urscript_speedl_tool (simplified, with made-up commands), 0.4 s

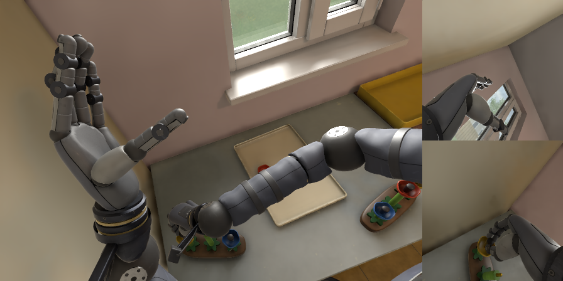R -196 671 201, -18 97 -14, -75 -4 66, 11, tips 15 32 124, 24 59 126, 6 58 125, -10 42 56, -22 42 51. L -106 130 179, 66 -60 45, 75 55 -38, 96, tips 15 12 123, 21 -106 124, 4 -106 125, -13 -107 122, -28 -104 102. Camera 811, -13 78 61, 99 17 0

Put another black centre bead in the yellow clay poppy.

right: speedl(in_tool([-0.005, -0.003, 0.010, 0.00, 0.00, 0.00]), a=5)
right: rq_move(255)
right: set_thumb([0.000, 0.000, 0.000])
right: set_index([0.000, 0.000, 0.000])
right: set_middle([0.000, 0.000, 0.000])
right: set_ring([0.000, 0.000, 0.000])
right: set_little([0.000, 0.000, 0.000])
left: speedl(in_tool([0.000, 0.000, 0.000, 0.00, 0.00, 0.00]), a=5)
left: rq_move(0)
left: set_thumb([0.000, 0.000, 0.000])
left: set_index([0.000, 0.000, 0.000])
left: set_middle([0.000, 0.000, 0.000])
left: set_ring([0.000, 0.000, 0.000])
left: set_little([0.000, 0.000, 0.000])
